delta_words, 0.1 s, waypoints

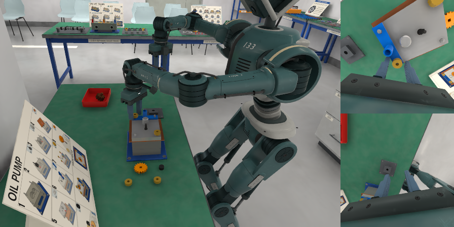R -32 416 1116, 0 100 0, 79 0 61, 40. L -126 520 830, -1 100 0, -54 0 -84, 40. Base. Camera 638, 2 52 85, 100 -4 0

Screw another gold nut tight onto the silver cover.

R right 0 tipaway 0 L up 30 near 1 tipaway 0 B500500500
